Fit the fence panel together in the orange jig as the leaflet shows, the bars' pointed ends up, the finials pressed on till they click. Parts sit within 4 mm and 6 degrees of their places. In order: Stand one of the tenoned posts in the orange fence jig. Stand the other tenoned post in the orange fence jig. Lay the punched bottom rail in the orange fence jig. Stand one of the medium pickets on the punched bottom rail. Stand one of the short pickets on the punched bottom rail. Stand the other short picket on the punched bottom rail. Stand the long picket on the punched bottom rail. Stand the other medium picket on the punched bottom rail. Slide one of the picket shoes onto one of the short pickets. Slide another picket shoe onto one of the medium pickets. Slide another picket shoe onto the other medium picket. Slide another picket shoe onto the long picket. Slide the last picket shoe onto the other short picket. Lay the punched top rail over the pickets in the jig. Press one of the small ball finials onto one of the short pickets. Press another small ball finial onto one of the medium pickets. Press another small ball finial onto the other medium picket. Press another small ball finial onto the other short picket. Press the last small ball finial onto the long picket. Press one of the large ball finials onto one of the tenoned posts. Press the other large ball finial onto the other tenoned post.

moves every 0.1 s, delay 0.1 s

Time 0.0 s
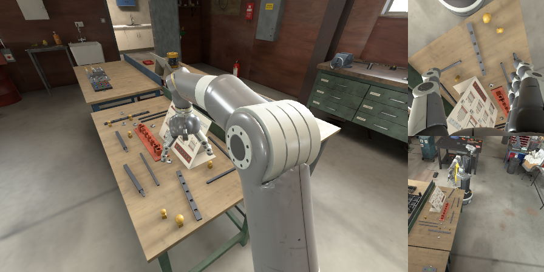C535 R481621393500600500400500495152t500408676i530590678m500590678r470590678e521540303 E497535

hold
E497510
E489535
E481564
E476582
E477577
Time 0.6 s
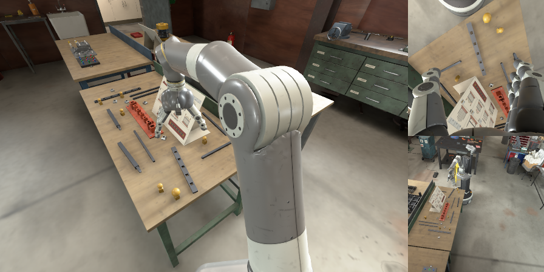C545 R473618393500600500401500490152t500408676i530590678m500590678r470590678e517536305 E494545

E484552
hold
hold
hold
hold
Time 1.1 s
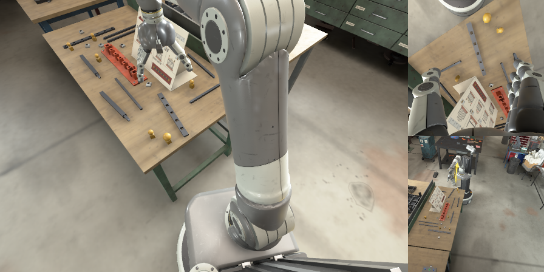C558 R461613394500600500401500483152t500408676i530590678m500590678r470590678e512532309 E490558

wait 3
R500498500
R500494500e500495500
R500490500e500489500
R500487500e500485500
R500484500e500483500
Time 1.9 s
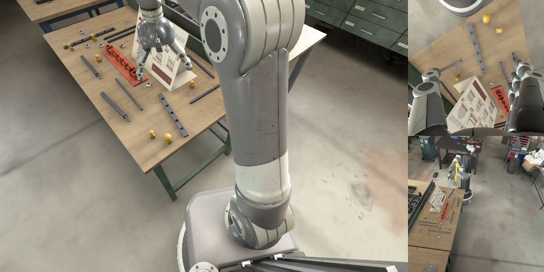C558 R461613394500600500401500483152t500408676i530590678m500590678r470590678e512533309 E490558

R500481500e500481500
R500477500e500479500
R501474500e500478499
R500474500e500479499
R500478500e500480500
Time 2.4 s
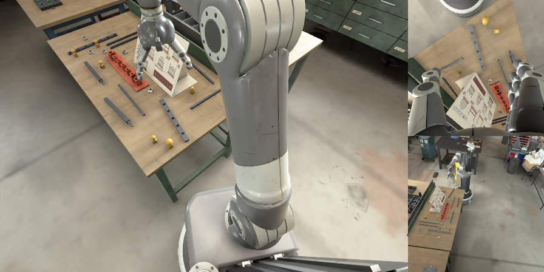C558 R461612394500600500401500483152t500408676i530590678m500590678r470590678e512533309 E490558

R500480500e500480500
R500480500e500480500
R500479500e500480500
R500481500e500480500
R500480500e500480500
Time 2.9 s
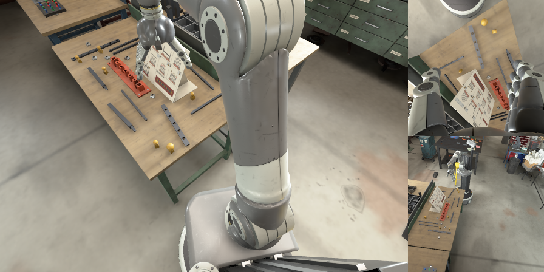C558 R461611394500600500401500483152t500408676i530590678m500590678r470590678e512533309 E490558

R500480500e500480500
R500481500e501480500
R501480500e501480500
R501479500e500480500
R500480500e500480500
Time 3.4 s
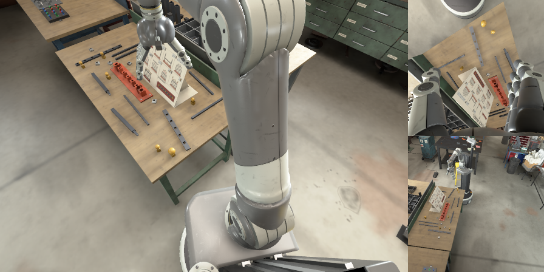C558 R461611394500600500401500483152t500408676i530590678m500590678r470590678e512533309 E490558

R499481499e500480500
R500481500e500480500
R501479500e500480500
R500480500e500480500
R500481500e500480500
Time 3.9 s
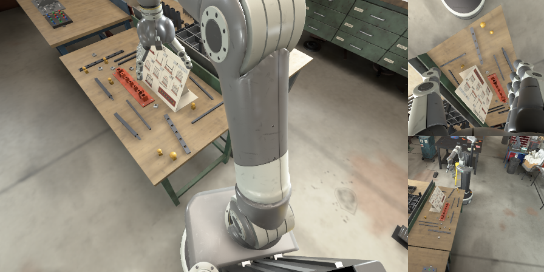C558 R461611394500600500401500483152t500408676i530590678m500590678r470590678e512533309 E490558

R500480500e500480500
R500480500e500480500
R500480500e500480500
R500480500e500480500
R500480500e500480500
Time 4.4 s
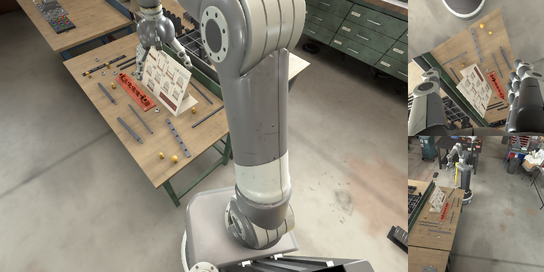C558 R461612394500600500401500483152t500408676i530590678m500590678r470590678e512533309 E490558

R500480500e500480500
R500480500e500480500
R500480500e500480500
R501480500e500480499
R501480500e500480499
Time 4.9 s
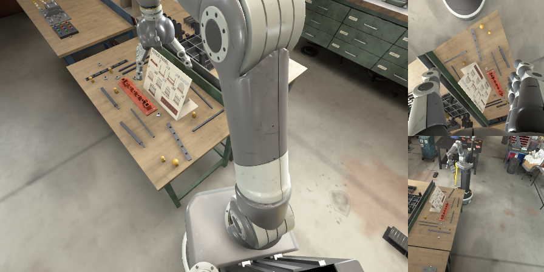C558 R461612394500600500401500483152t500408676i530590678m500590678r470590678e512533309 E490558

R500480499e500480500
R500481500e500480500
R500484500e500480501
R500488500e500482501
R500492500e500488500
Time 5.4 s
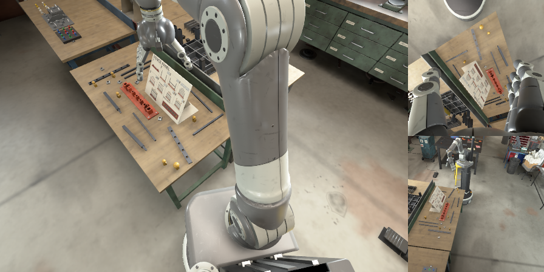C558 R461613394500600500401500483152t500408676i530590678m500590678r470590678e512533309 E490558

R500496500
hold
hold
hold
hold
B500500504
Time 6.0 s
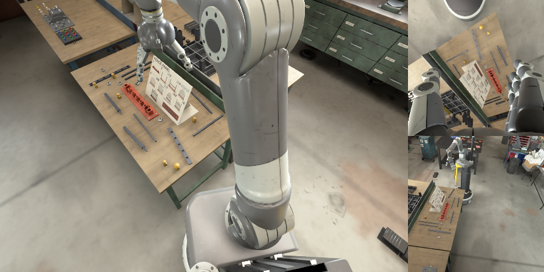C558 R461613394500600500401500483152t500408676i530590678m500590678r470590678e512532309 E490558

B500500510
R500499500 B500500518
B500500526
R499499499 B500500533
B500500540
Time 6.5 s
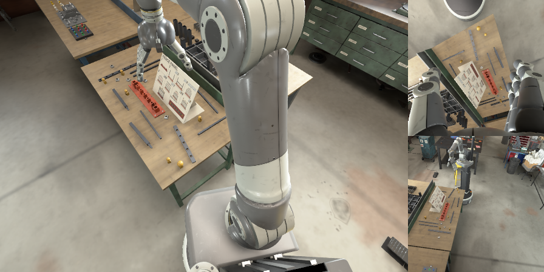C558 R461613394500600500401500483152t500408676i530590678m500590678r470590678e512532310 E490558

B500500546
B500500552
R499500499 B500500558
B500500563
B500500567
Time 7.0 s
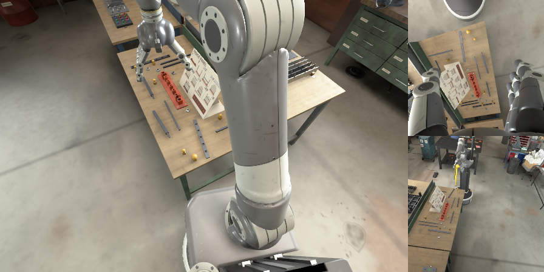C558 R461613393500600500401500483152t500408676i530590678m500590678r470590678e513532310 E490558

B500500571
B500500575
B500500578
B500500580
B500500582
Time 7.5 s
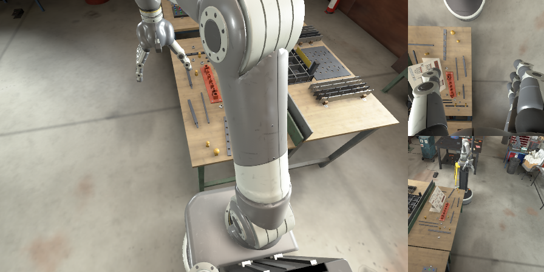C558 R461613393500600500401500483152t500408676i530590678m500590678r470590678e513532310 E490558

B500500582
B500500582
B500500582
B500500582
B500500579
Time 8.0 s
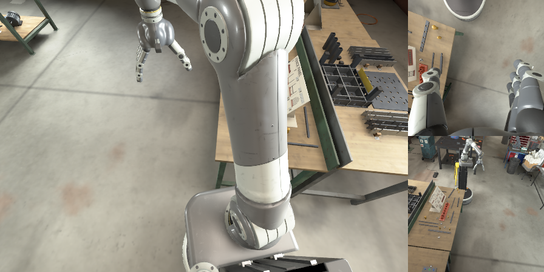C558 R461613393500600500401500483152t500408676i530590678m500590678r470590678e513532310 E490558

B500500577
B500500574
B500500569
B500500565
B500500560
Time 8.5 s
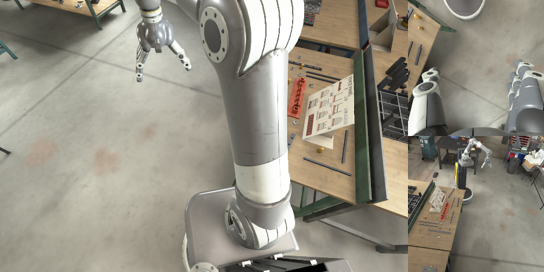C558 R461613393500600500401500483152t500408676i530590678m500590678r470590678e513532310 E490558

B500500555
B500500549
B500500542
R501500501 B500500535
B500500529
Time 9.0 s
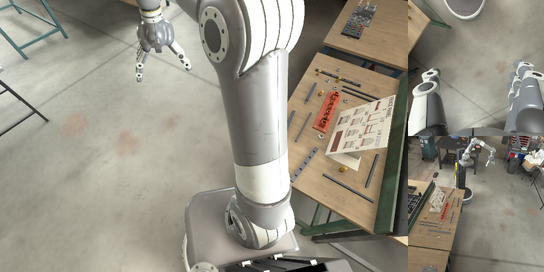C558 R461613393500600500401500483152t500408676i530590678m500590678r470590678e512532310 E490558

B500500522
R501500500 B500500514
R502500500 B500500507
B503500504
B512500507
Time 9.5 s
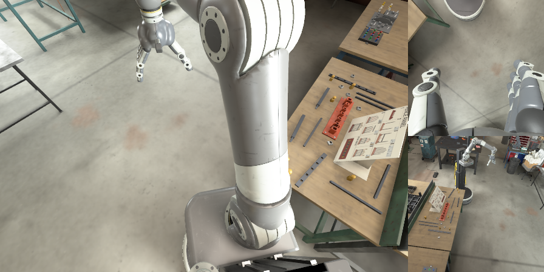C558 R461613394500600500401500483152t500408676i530590678m500590678r470590678e512532309 E490558

B522500514
B532501522
R499501502 B541501529
B550501532
R499500501 B556502537
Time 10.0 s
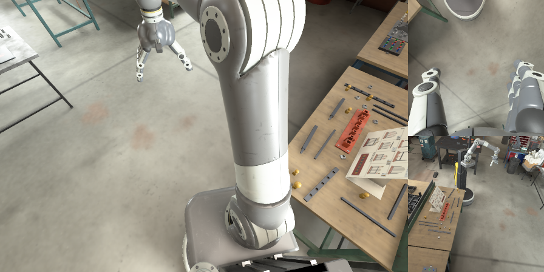C558 R461613394500600500401500483152t500408676i530590678m500590678r470590678e513532307 E490558

B561502542
B564503543
B567503545
B566503544
B565503543
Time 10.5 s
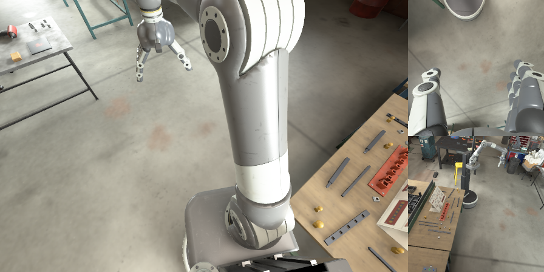C558 R461613394500600500401500483152t500408676i530590678m500590678r470590678e513532306 E490558

B561502541
B557502537
B550502534
B542501528
B533501521
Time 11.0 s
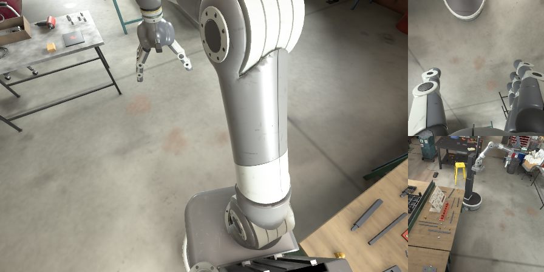C558 R461613393500600500401500483152t500408676i530590678m500590678r470590678e512532307 E490558

B523501516
R502499499 B513501509
B505500501
B503500496
B505500492
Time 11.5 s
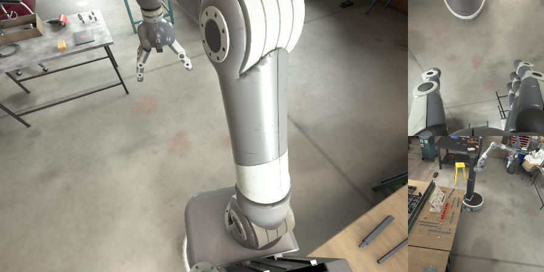C558 R461613394500600500401500483152t500408676i530590678m500590678r470590678e511532309 E490558

B509500487
B513500482
B517500477
B520500472
B523500467
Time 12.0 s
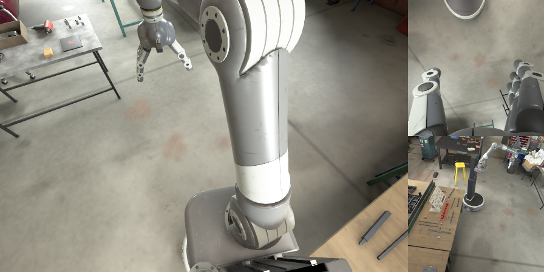C558 R461613394500600500401500483152t500408676i530590678m500590678r470590678e511532308 E490558

R501500501 B526499463
B529499458
B533499455
B536499451
B539498446
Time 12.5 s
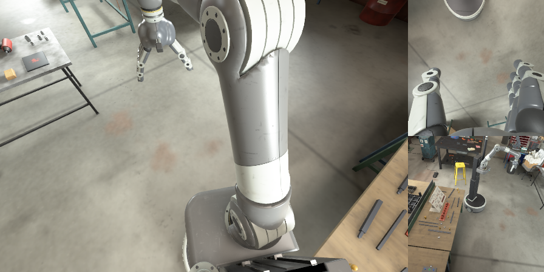C558 R462613394500600500401500483152t500408676i530590678m500590678r470590678e511532307 E490558

B541498442
R502500501 B544498440
B546497436
B549497432
B551497431
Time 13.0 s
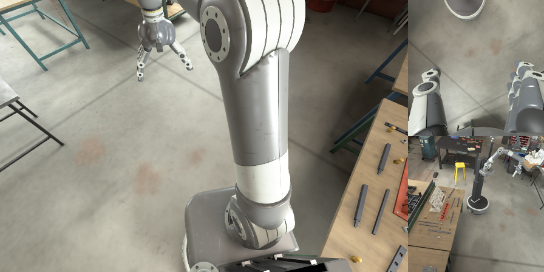C558 R462613394500600500401500483152t500408676i530590678m500590678r470590678e511532307 E490558

B553496428
B554496425
B556496424
B558495422
B560495420
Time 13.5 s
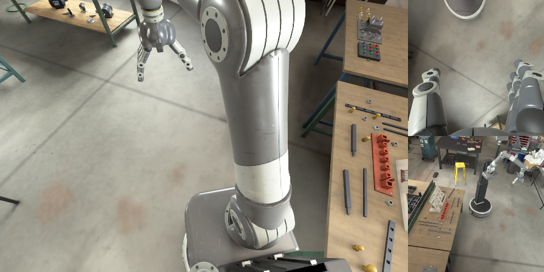C558 R462613394500600500401500483152t500408676i530590678m500590678r470590678e511532306 E490558

R502500501 B560495421
B561495419
B562495417
B563494416
B563494416
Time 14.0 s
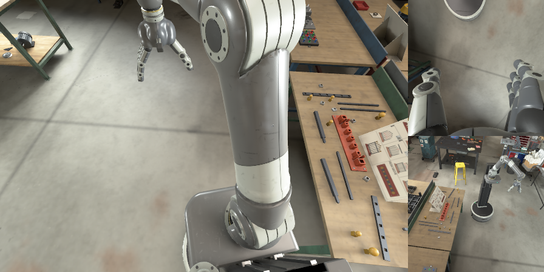C558 R462613394500600500401500483152t500408676i530590678m500590678r470590678e511532305 E490558

B563494418
B563495417
B563494417
B563494416
B562495419
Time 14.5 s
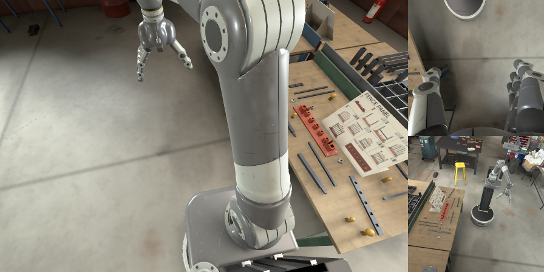C558 R462613394500600500401500483152t500408676i530590678m500590678r470590678e511532305 E490558

B561495420
B560495419
B559495421
B558495423
B556495425
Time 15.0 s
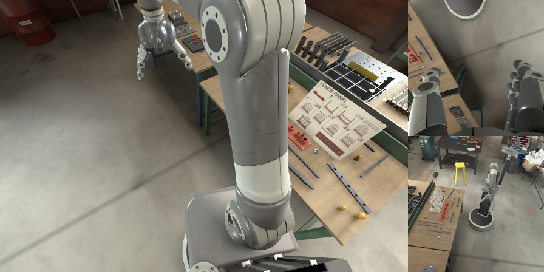C558 R462613394500600500401500483152t500408676i530590678m500590678r470590678e511532305 E490558

B554495428
B552495432
B550496436
B549496440
B547497442
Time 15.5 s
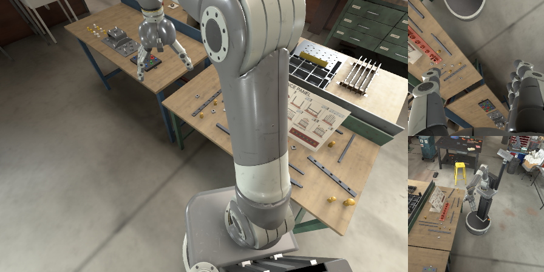C558 R462613394500600500401500483152t500408676i530590678m500590678r470590678e511532306 E490558

B544497445
R500500499 B541497448
B538497453
B536498458
B533498462
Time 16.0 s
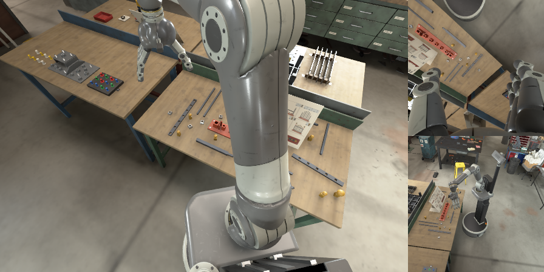C558 R462613394500600500401500483152t500408676i530590678m500590678r470590678e511532307 E490558

B530499466
B527499470
B523499474
B520499477
R499499499 B517499481
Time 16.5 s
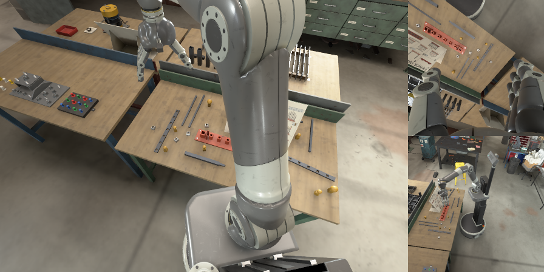C558 R462613394500600500401500483152t500408676i530590678m500590678r470590678e511532308 E490558

B514500485
R499500499 B510500489
B507500491
hold
hold
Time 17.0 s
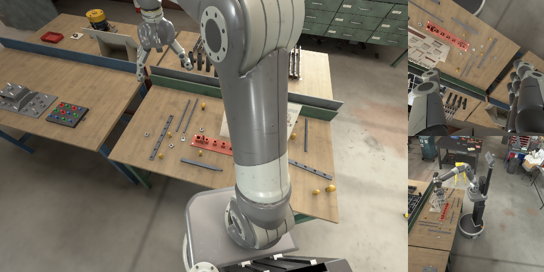C558 R461613394500600500401500483152t500408676i530590678m500590678r470590678e512532309 E490558

hold
hold
hold
hold
hold
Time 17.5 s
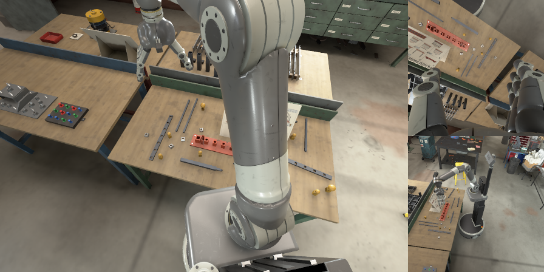C558 R461613394500600500401500483152t500408676i530590678m500590678r470590678e512532309 E490558

hold
R502505498500498500500t500504500i500496500m500496500r500496500
R503511497500497500500t500512500i500488500m500488500r500488500
R504515496500496500500
R505517496500494500500t500510499i500490499m500490499r500490499
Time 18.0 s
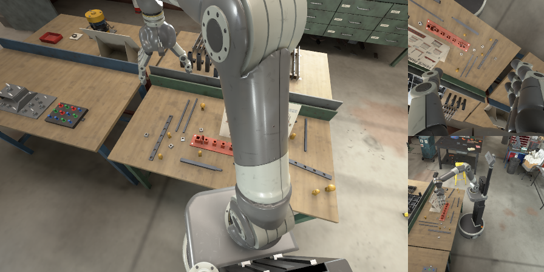C558 R462616393500600500402500480143t500415677i530582679m500582679r470582679e512532309 E490558

R506521494500493500500t500508499i500490499m500490499r500490499
R507525493500493500500t500507500i500489500m500489500r500489500
R508529492500491500500t500506500i500488500m500488500r500488500
R509532491500490500500t500507500i500487500m500487500r500487500
R510534491500490500500t500507500i500488500m500488500r500488500
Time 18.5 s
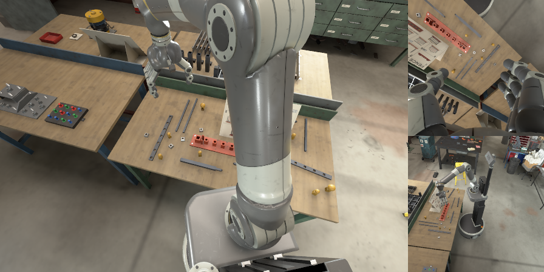C558 R466630389500600500406500465116t500426676i530565678m500565678r470565678e514531308 E490558

R510535491500490500500t500508499i500488500m500488500r500488500
R510535490500490501500t500509499i500488500m500488500r500488500
R509536490500490501500t500510499i500488500m500488500r500488500
R510536490500490500500t500510500i500488500m500488500r500488500
R510535490501490500500t500511500i500488500m500488500r500488500
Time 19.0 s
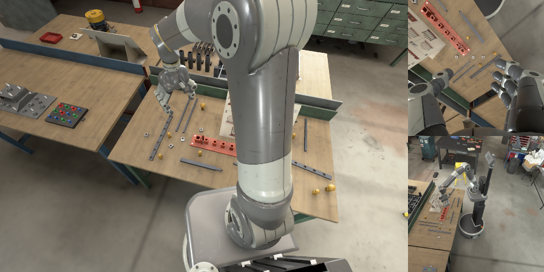C558 R471650384500600499415500448086t500438676i530547678m500547678r470547678e515532310 E490558

R510535490501491500500t500511500i500488500m500488500r500488500
R510535490500491500500t500511500i500488500m500488500r500488500
R510536490500491500500t500512500i500494500m500490500r500490500
R510536491500492500500t500512500i500495500m500495500r500495500
R510536490500492500500t500512500i500496500m500497500r500497500
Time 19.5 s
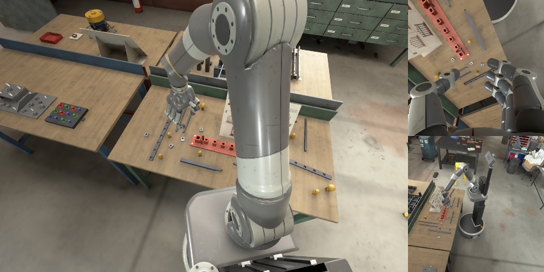C558 R476670379500600500425500433054t500453676i530532678m500531678r470531678e515534315 E490558

R510535490500492500500t500512500
R510535490500493500500t500504500i500499500
R509536491501493501500t500505499i500496499m500496499r500496499
R509536491501493501500t500503500i500499500m500499500r500499500
R510535490500493500500t500505500
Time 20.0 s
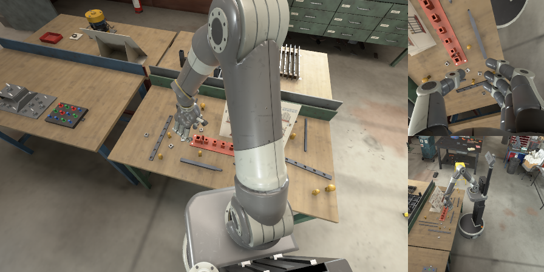C558 R482690373500600500436500423040t500464675i530528678m500528678r470528678e514540324 E490558

R510535490500494500500i500501501
R510536490500494500500t500506499i500497500m500497500r500497500
R510536490500494500500t500513496i500493498m500493498r500493498
R510535490501494500500t500501500i500501500m500501500r500501500
R510535490501494500500
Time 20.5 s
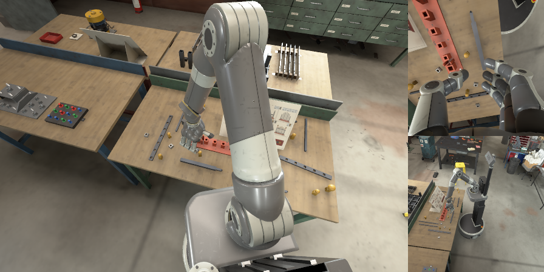C558 R487710368500600499445500416026t500474674i530524677m500524677r470524677e512550335 E490558

R509535490500494500500
R510536491500494500500
R509536491501494500500
R509534491501494500500
R508531492500494500500
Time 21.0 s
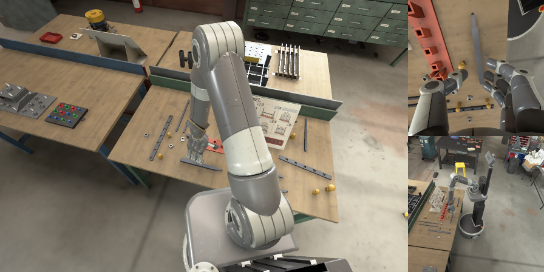C558 R492730363500600500456500410034t500470675i530528678m500528678r470528678e505563344 E490558

R507529493500493500500
R506526494501493500500
R503521496501493500500
R502516498500494500500
R502512499500495500500
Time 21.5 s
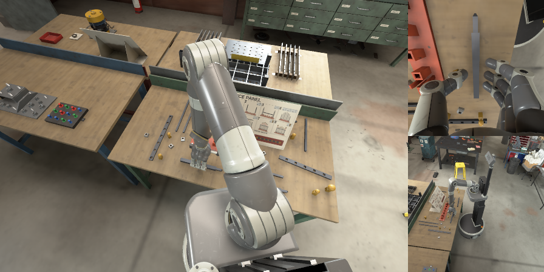C558 R495744360500600500468500405034t500470675i530528678m500528678r470528678e499576350 E490558

R502509499500496500500
R500505499500497500500
hold
hold
hold
R500506500
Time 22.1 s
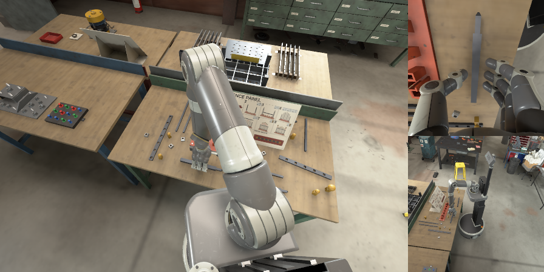C558 R495748359500600500473500404034t500470675i530528678m500528678r470528678e497580352 E490558

R500513501
R500517501
R500518500501501500500
R500517500
R499513500
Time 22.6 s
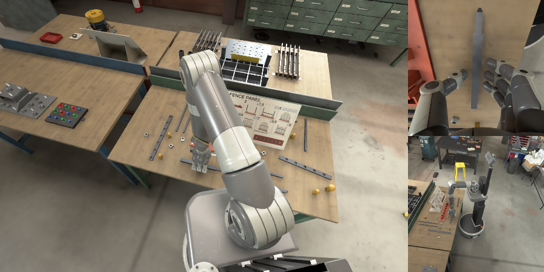C558 R495755359500600500472500404035t500470675i530528678m500528678r470528678e495587353 E490558

R500507500
hold
hold
Rt500507500i500492500m500492500r500492500
Rt500511500i500488500m500489500r500489500
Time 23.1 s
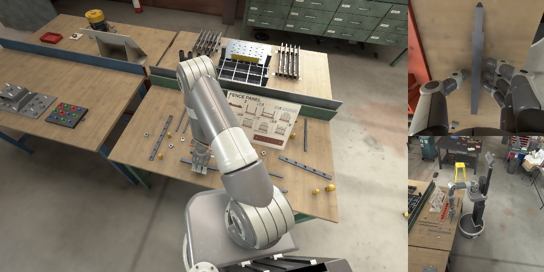C558 R495758360500600500472500404034t500470675i530528678m500528678r470528678e493590354 E490558

Rt500511500i500488500m500489500r500489500
Rt500503500i500499500m500499500r500499500
Rt500509496i500496498m500496498r500496498
Rt500518492i500492496m500491496r500491496
Rt500523489i500488495m500487495r500487495
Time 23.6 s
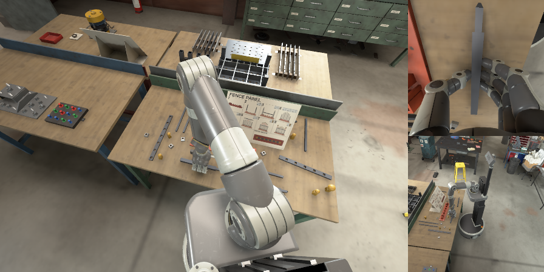C558 R495758360500600500472500404016t500479675i530519678m500519677r470519677e493590354 E490558

Rt500521490
Rt500521490i500488496
Rm500488496r500488496
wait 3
R500495500
R500491500
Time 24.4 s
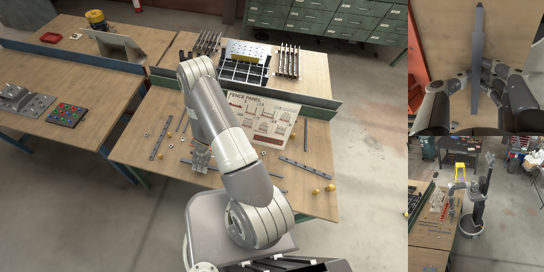C558 R495758359500600500472500404014t500481674i530518677m500518677r470519677e493590354 E490558

R500486500
R500481500
R502471501499500496500
R507464502497500491500
R519460504496500488500e502469485
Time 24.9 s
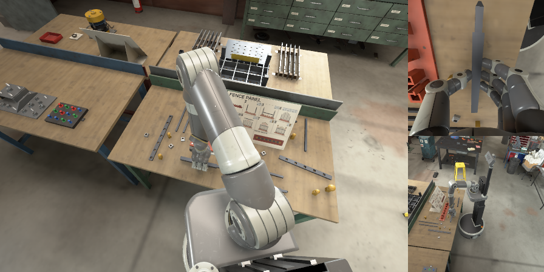C558 R496748360505600499472501404014t500481674i530518677m500518678r470519678e494582351 E490558

R535459506495500485500e502472485
R546461509495500484500e505478489
R552465511495500483500e506486493
R556469512495500481500
R556471514495500480500
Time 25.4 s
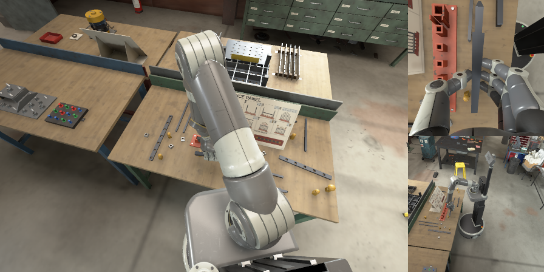C558 R519728364533594490472500404014t500481674i530518677m500518677r470519678e496568345 E490558

R554474514494500479500
R552477513494501477500
R548480514494500476500
R543482514494500476500
R539484514494500477500
